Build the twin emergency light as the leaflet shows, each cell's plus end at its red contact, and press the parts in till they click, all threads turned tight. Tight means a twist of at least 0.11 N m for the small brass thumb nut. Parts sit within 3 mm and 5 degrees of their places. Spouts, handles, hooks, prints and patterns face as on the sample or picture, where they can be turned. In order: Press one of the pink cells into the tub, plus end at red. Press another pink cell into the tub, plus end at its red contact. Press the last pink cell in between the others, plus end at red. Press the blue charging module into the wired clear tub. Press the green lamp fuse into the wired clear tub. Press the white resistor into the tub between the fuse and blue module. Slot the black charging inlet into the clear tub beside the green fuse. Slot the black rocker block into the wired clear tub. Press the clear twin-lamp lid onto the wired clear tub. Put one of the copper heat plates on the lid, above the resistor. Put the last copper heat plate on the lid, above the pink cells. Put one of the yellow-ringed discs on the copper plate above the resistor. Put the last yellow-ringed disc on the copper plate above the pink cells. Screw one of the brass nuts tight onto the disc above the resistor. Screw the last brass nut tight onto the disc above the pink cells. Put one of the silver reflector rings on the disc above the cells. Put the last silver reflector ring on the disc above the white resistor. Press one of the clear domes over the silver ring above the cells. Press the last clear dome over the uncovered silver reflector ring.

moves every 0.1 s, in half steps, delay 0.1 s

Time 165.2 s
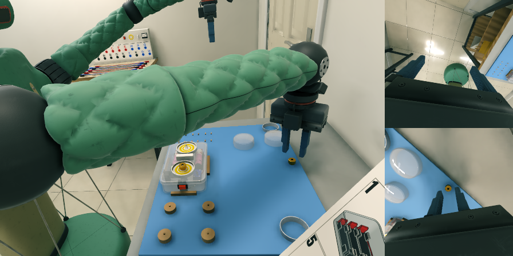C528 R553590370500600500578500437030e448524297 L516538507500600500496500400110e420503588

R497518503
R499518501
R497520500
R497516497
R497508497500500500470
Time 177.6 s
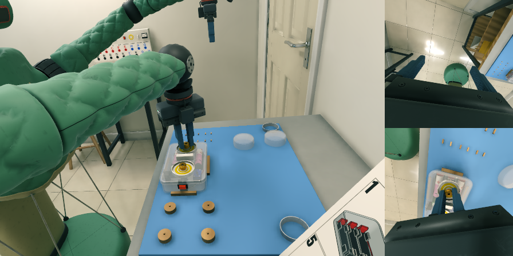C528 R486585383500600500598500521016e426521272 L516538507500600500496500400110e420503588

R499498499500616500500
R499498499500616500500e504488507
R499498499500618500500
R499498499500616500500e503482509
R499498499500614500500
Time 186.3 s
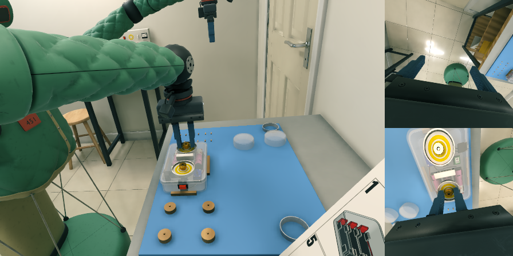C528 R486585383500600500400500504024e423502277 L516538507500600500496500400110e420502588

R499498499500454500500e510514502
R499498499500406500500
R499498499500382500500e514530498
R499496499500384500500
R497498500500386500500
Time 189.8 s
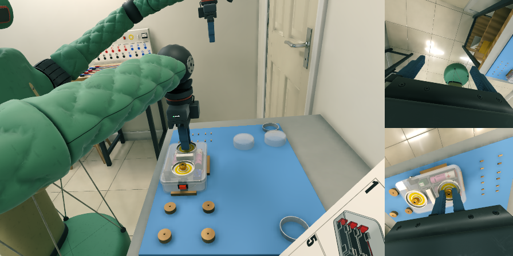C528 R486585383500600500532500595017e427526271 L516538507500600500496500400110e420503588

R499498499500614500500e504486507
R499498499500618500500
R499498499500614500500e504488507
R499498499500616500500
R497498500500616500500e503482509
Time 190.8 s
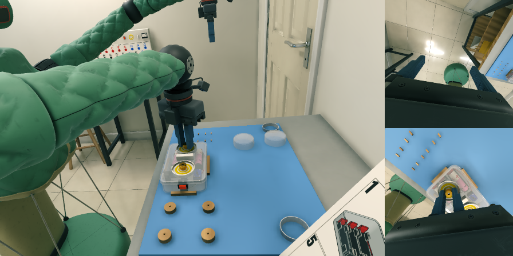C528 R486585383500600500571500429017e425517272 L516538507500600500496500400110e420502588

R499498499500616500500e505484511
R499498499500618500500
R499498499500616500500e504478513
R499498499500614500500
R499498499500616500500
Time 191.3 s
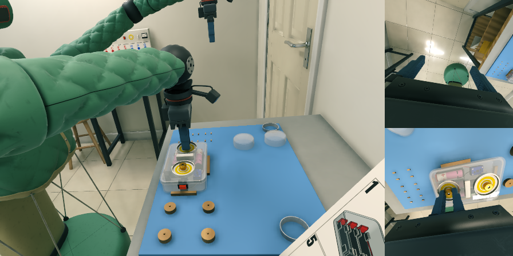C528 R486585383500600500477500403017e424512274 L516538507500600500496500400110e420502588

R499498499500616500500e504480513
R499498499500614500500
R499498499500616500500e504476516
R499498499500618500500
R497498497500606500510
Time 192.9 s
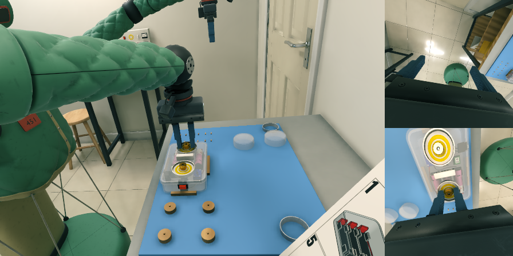C528 R486585383500600500400500504024e422502277 L516538507500600500496500400110e420503588

R497498497500382500500e514534495
R499496499501384499500
R497496500501384499500e511526497
R496498498500386500500
R497498500500386500500
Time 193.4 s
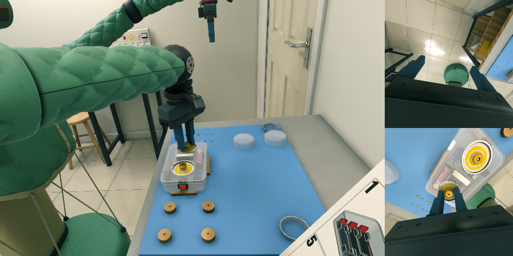C528 R486585383500600500437500422024e424509274 L516538507500600500496500400110e420503588

R499498499500382500500e513528499
R499498499500386500500
R499496499500386500500
R499498499500384500500e511524500
R499498499501384499500
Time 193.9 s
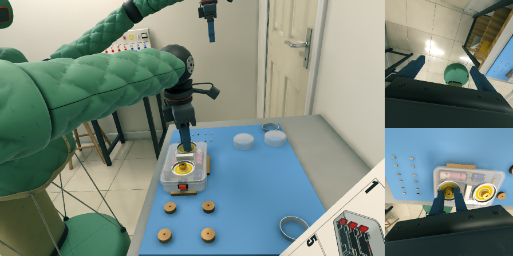C528 R486585383500600500542500409024e425516273 L516538507500600500496500400110e420503588

R497498500501386499500
R497498500500384500500e511526500
R499498499500386500500
R499498499500382500500e511520503
R499498499500386500500
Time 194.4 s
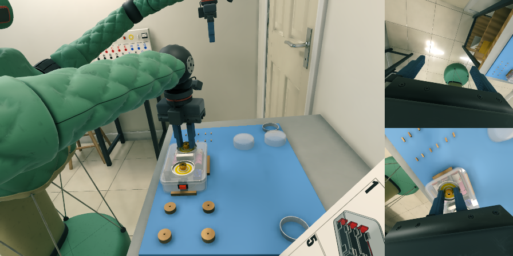C528 R486585383500600500598500478024e426520272 L516538507500600500496500400110e420503588

R497496500500384500500e511520503
R496498498500384500500
R497498497500386500500e508518503
R499498499500384500500
R499498499500384500500
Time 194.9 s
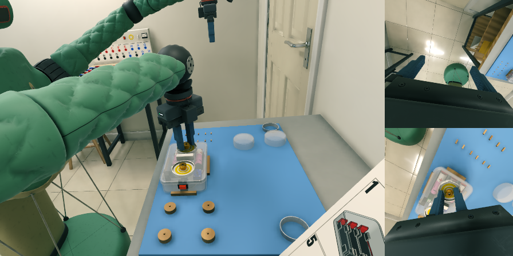C528 R486585383500600500570500572024e427525271 L516538507500600500496500400110e420503588

R499498499500384500500e511524503
R499498499500388500487
R497496500500418500500e510510507
R497498500500454500500
R499496499500518500500
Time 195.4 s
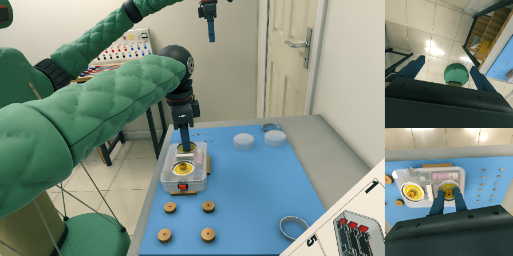C528 R486585383500600500480500598017e428528271 L516538507500600500496500400110e420503588

R499496499500578500500e506494506
R499496499500612500500
R499496499500620500493e504486507
R499496499500620500500
R499496499500622500500e503482509
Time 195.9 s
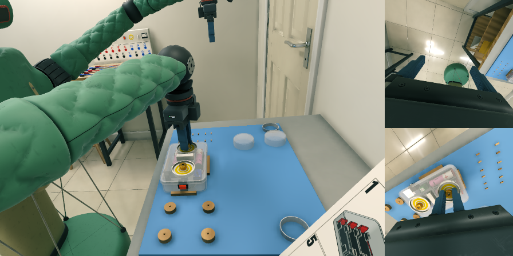C528 R486585383500600500551500586017e427525271 L516538507500600500496500400110e420502588

R499496499500620500500
R497496497500620500500
R497496497499622499500e504488507
R497496497500618500500
R497496500500618500500e504480510
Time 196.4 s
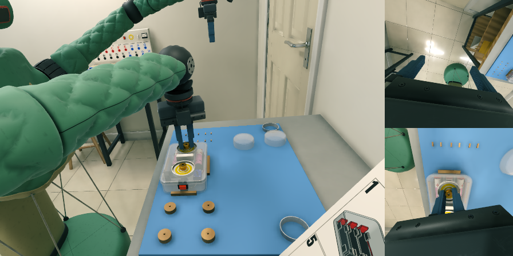C528 R486585383500600500600500497017e426521272 L516538507500600500496500400110e420502588

R497496500500618500500
R497496500500620500500e504478513
R499496499500620500500
R499496499500620500500
R499496499500618500500e505482511
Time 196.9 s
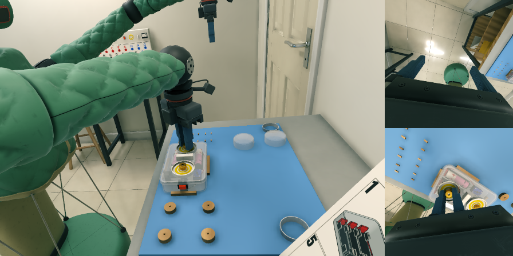C528 R486585383500600500548500412017e425516273 L516538507500600500496500400110e420503588

R497496500500620500500
R497496500500620500500e504478513
R497496500500618500500
R499496499500620500500e503480511
R499496499500616500500
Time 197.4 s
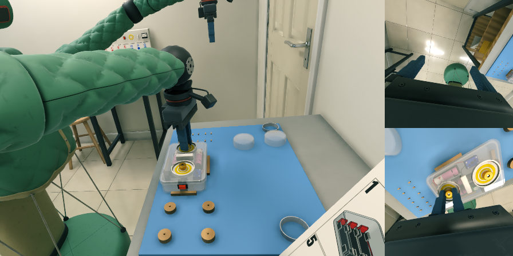C528 R486585383500600500447500415017e424510274 L516538507500600500496500400110e420503588

R499496499500586500500
R497496500500556500500e507490510
R497496500500526500500
hold
hold
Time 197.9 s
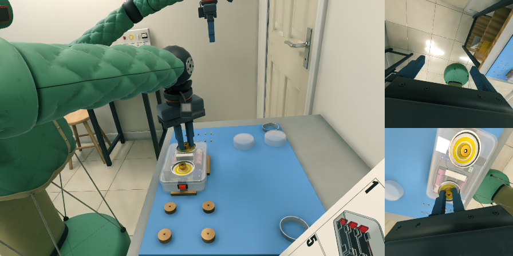C528 R486586383500600500410500456017e423506275 L516538507500600500496500400110e420502588

hold
R497496500500526500500
R497496500500546500500
R497496500500540500500
hold
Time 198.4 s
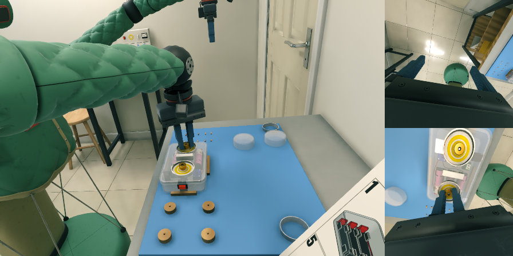C528 R486586383500600500405500470017e423506276 L516538507500600500496500400110e420502588

R499496499
hold
hold
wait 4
R499494499500526500500e505494509
R499494499500546500500
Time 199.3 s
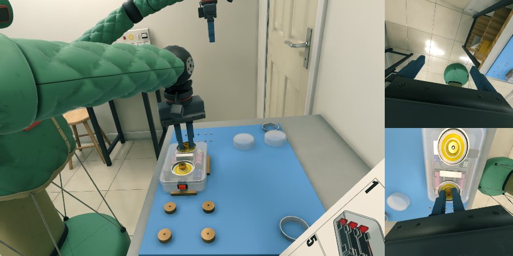C528 R486585383500600500402500478017e423505276 L516538507500600500496500400110e420502588

R499496499500538500500
hold
R497496497
hold
hold
hold
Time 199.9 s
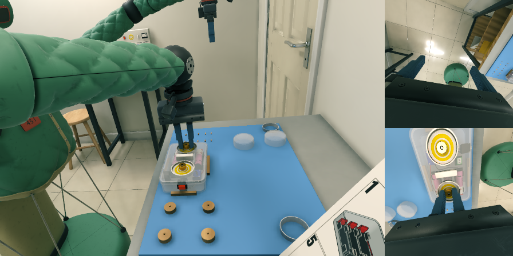C528 R486585383500600500400500499017e423504276 L516538507500600500496500400110e420503588

R497496497500526500500
R497496497500548500500e505490511
R497496500500540500500
R497496500500516500500
hold
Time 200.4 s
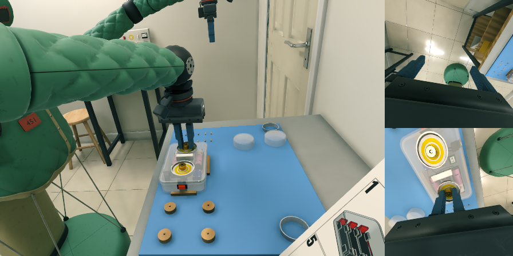C528 R486585383500600499402500522017e422501277 L516538507500600500496500400110e420503588

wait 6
R497496500501500499510
R497492500
R497480500
R499468501501500501540
R501472501501500501535
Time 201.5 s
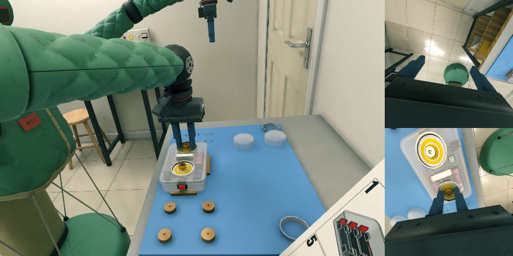C528 R486584383500600500402500522026e422501277 L516538507500600500496500400110e420503588

R508484503500498500500
R536494515500490500500
R567498530500482500500
R598500548500476500500e576508574
R617502557500474500500e588514590
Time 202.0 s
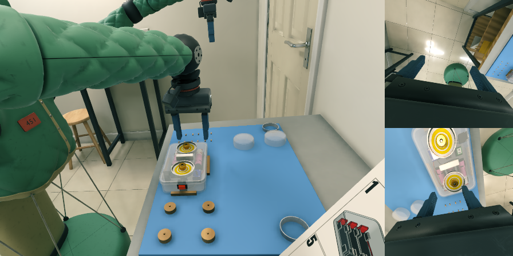C528 R496581387500600500401500513061e430501285 L516538507500600500496500400110e420503588

R627504561501472499500e591522599
R630510562500472497500
R629516560500474497500
R629518560500474497500
R624520559501474499500
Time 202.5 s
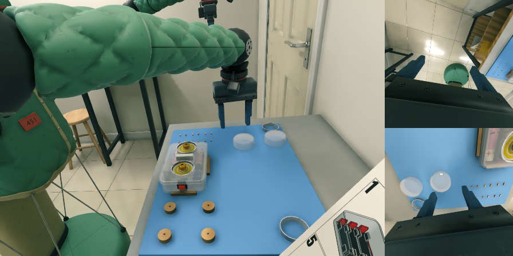C528 R528584403499600500401499490061e450507310 L516538507500600500496500400110e420503588

R619516556501474499500
R589512542500478497500
R560508529500482497500
R528504512500490497500
R507502502
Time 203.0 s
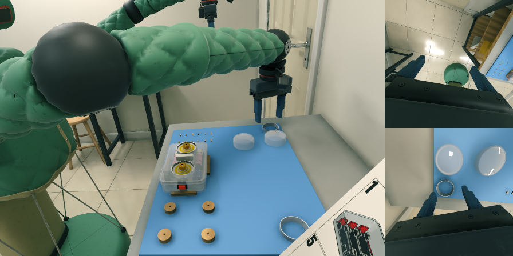C528 R552588415499600500404499471061e460515328 L516538507500600500496500400110e420502588

R500502497
hold
R499498499
hold
R497498497
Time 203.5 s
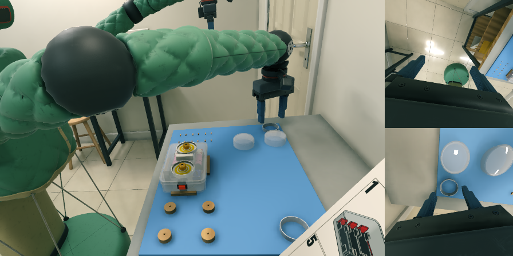C528 R552589415500600500404500470061e461515328 L516538507500600500496500400110e420502588

R499512499
R500526500
R499532501
R499528499
R497516497
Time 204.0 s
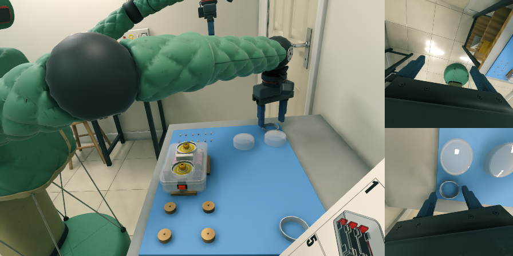C528 R552594415500600500404500470061e461519328 L516538507500600500496500400110e420502588

R497506497500500500460
R497498500500500500460e508508517
R497498500500500500460
R499498499500500500490
R497498497500500500490
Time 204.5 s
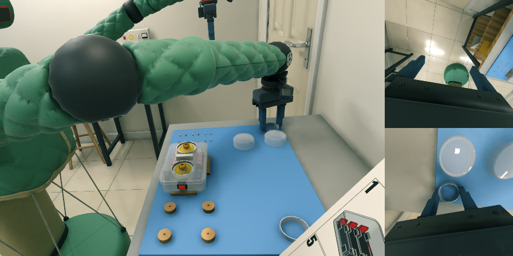C528 R552596415500600500404500470049e462518328 L516538507500600500496500400110e420502588

R497498497500500500490
hold
hold
R499498499
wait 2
R492480494
R481458488
R451430475
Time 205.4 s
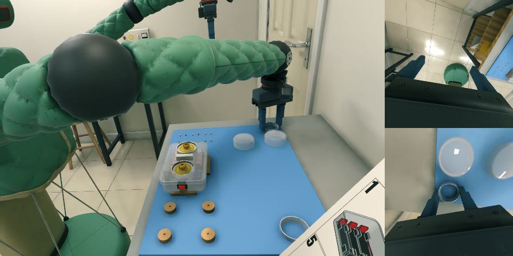C528 R552594415500600500404499470049e461518328 L516538507500600500496500400110e420502588

R416420461
R390432447
R374458440
R373484439e442482409
R373494439e440488413
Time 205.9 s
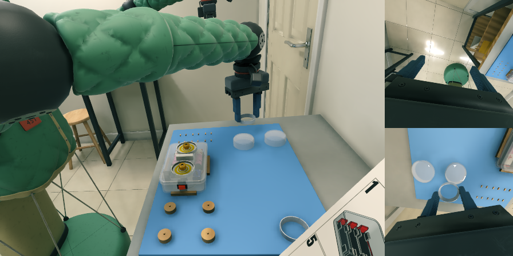C528 R528580404501600500404501470049e449507309 L516537507500600500496500400110e420502588

R371498440e437494413
R373498439e437502416
R373500439e434504416
R379502442e436508423
R405502455
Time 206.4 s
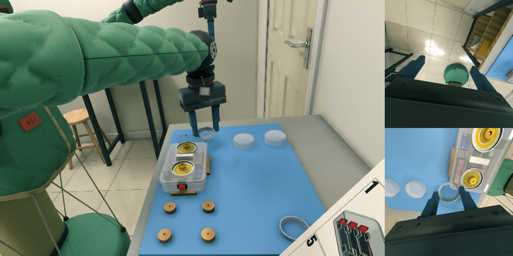C528 R494580387500600500404500470049e427504281 L516537507500600500496500400110e420502588

R436502470
R468500486
R486500494
hold
R499498499
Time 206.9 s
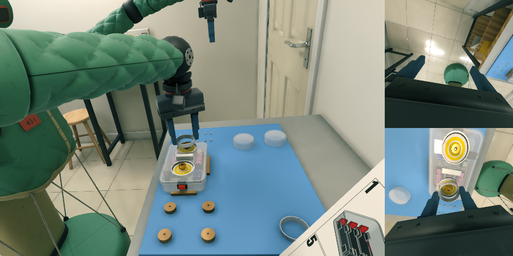C528 R486581383499600500404499470049e422505275 L516538507500600500496500400110e420503588

hold
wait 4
R499508499
R499516496
R499518496501500499500
R499512496
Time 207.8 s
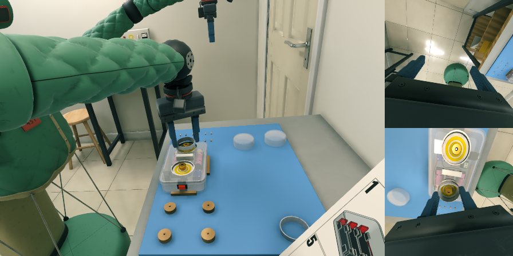C528 R486583383500600500404500470049e423506275 L516538507500600500496500400110e420503588

R499508499
hold
R497500500
hold
hold
hold
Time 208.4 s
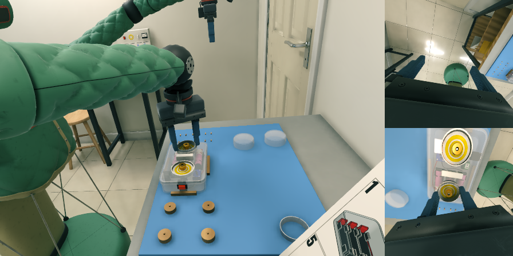C528 R486585383500600501404500470049e423507275 L516538507500600500496500400110e420503588

R499498499500500500510
R499498499500500500509
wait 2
R499488499
R499474499
R502468493500498500504
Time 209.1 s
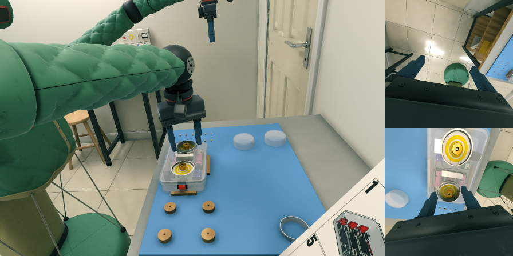C528 R486585383500600500404500470058e423507275 L516538507500600500496500400110e420503588

R509478483500494500500
R528490463500488500500e499512493
R551498432500482500500e493520484
R572500407500478500500e491528479
R581500393500476500500e492530480
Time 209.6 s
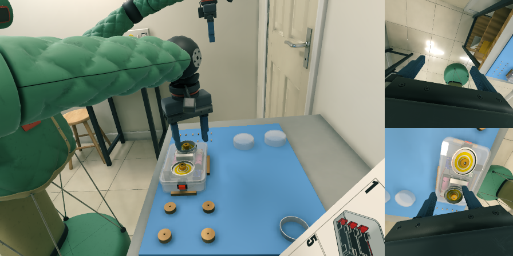C528 R494580373500600500408500461062e419509271 L516538507500600500496500400110e420502588

R587502388499474499500
R588506389499474499500
R585512392499476499500
R588518389500476497500
R586520393500476497500e520526506
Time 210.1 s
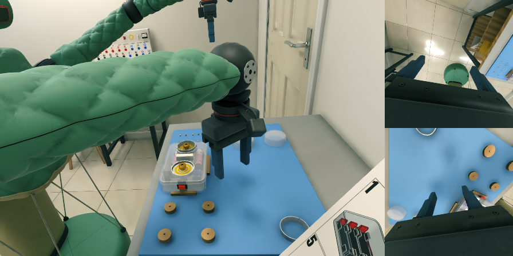C528 R515582348499600500417500443062e418515267 L516538507500600500496500400110e420503588

R585520395499476499500
R570514411499478499500
R551510435499480499500
R529504464499486499500
R512504486
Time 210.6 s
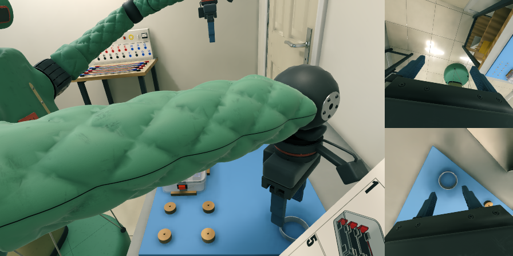C528 R535588323500600501431500427062e421521267 L516538507500600500496500400110e420503588

R501502499
hold
hold
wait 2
R497496503
hold
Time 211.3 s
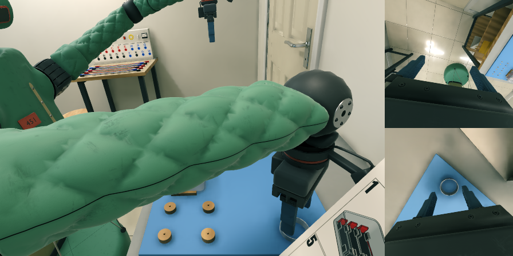C528 R536589322500600500432500426062e421522267 L516538507500600500496500400110e420503588

R497498503
hold
hold
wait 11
R499510499
R499524496
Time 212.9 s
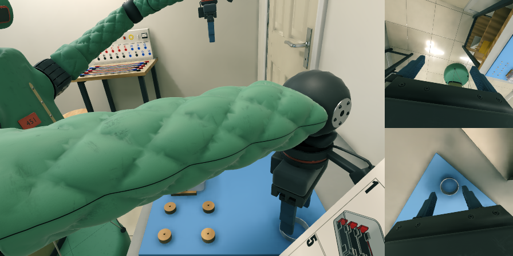C528 R536589323500600500432500426062e421522267 L516538507500600500496500400110e420503588

R497532494
R497528497
R497518500
R499506501500500500460
R499498501500500500460
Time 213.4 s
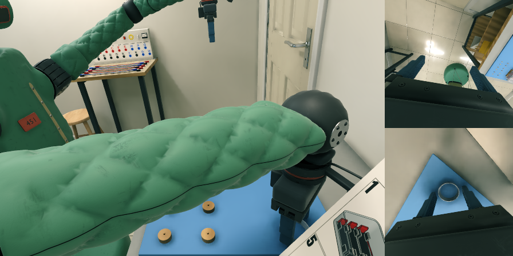C528 R536596322500600500432500426062e422525267 L516538507500600500496500400110e420503588

R499498501500500500460
R497498500500500500490
R497498500500500500490
R497498500500500500490
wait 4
R499488501
R494476503
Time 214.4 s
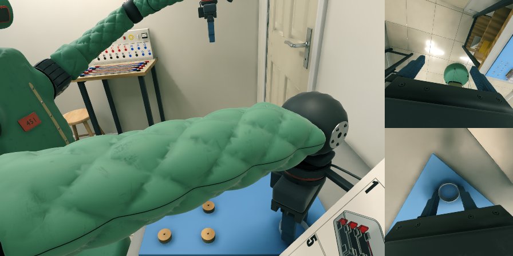C528 R536596322500600500432500426049e422525267 L516538507500600500496500400110e420503588

R477456516
R454442536e489472500
R426436556
R408442571
R396460579
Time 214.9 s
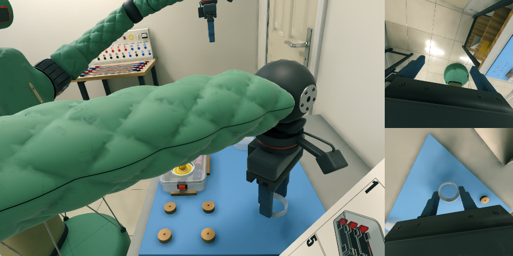C528 R522583332500600500432500426049e415518264 L516537507500600500496500400110e420503588

R393480582
R392492583e485490493
R393498582e490492495
R396496579e494490500
R400500575e499492501
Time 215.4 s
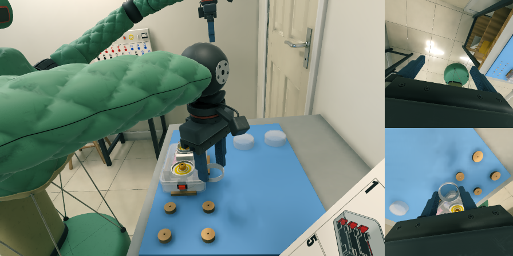C528 R498580350500600500432500426049e410516261 L516538507500600500496500400110e420502588

R424498556
R449498537
R474500519
hold
hold
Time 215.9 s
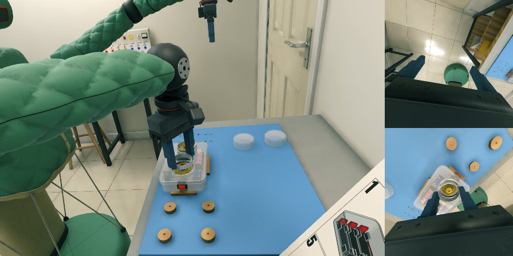C528 R484581361500600500432500426049e408514260 L516538507500600500496500400110e420503588

R497496500
hold
hold
hold
hold
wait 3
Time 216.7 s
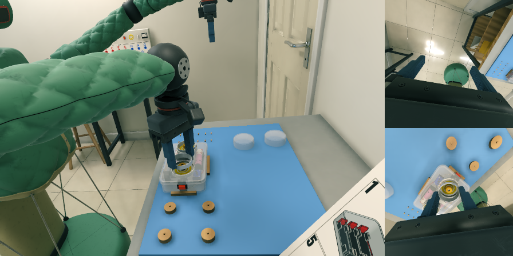C528 R484581361500600500432500426049e408514260 L516538507500600500496500400110e420503588

R497508500
R499518499
R499520499
R499512499
R497506500
R497504500
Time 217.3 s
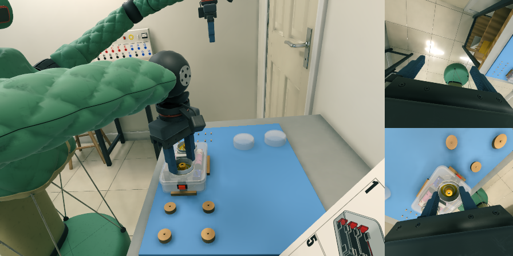C528 R484585361500600500432500426049e409516260 L516538507500600500496500400110e420503588

hold
hold
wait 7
R500498500499500499510
R500494500499500499509
R499478501
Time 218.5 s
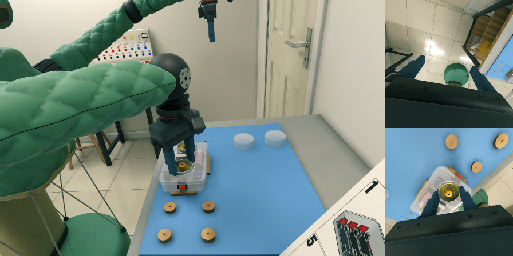C528 R484585361500600500432500426049e409516260 L516538507500600500496500400110e420503588

R501462504501492499523
R521458519501464499500e526482525
R544466538500432500500
R572480561500406500500
R593496577500392500500e604506581
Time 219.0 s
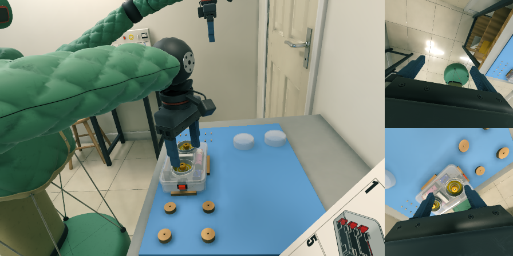C528 R490578366500600500459500409073e417513267 L516537507500600500496500400110e420503588

R604510586500384500500e612512595
R605520591500384500500e610522599
R598530586501388499500e602536596
R594536582500390497500e594544593
R577536564500402497500e577544581
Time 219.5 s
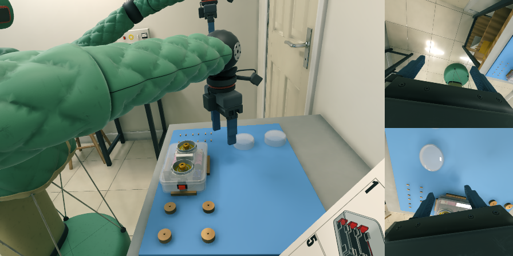C528 R516582388499600500554501416073e441517290 L516538507500600500496500400110e420502588

R558526547501418499500e558540564
R533516526501444499500e536528541
R512510510501474499500e518520519
R500504500e510512510
hold
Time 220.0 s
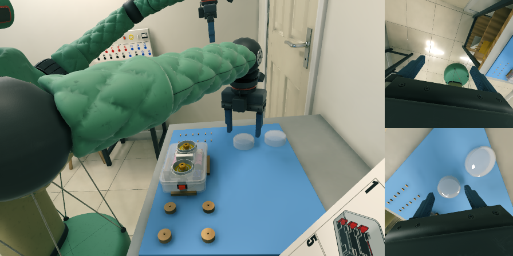C528 R527588397499600500589501454073e448522298 L516538507500600500496500400110e420502588

hold
hold
R499498499
hold
hold
R497498494
